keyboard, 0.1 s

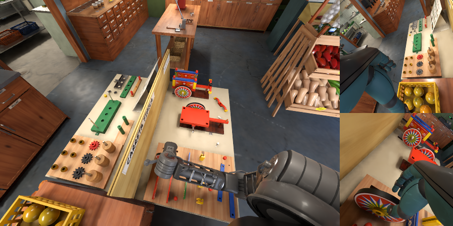R -10 700 220, -1 100 -1, 21 1 98, 29, tips 16 24 124, 21 69 125, 4 68 125, -13 68 122. L -463 261 -193, 0 100 0, 33 0 -94, 96, tips 15 12 123, 21 -106 124, 4 -106 125, -13 -107 122. Base. Head -48 55. Camera 1714, 0 81 58, 100 0 0

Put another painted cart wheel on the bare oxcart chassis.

R> f6 x7 index 0 -1 0 middle 0 -1 0 ring 0 -1 0
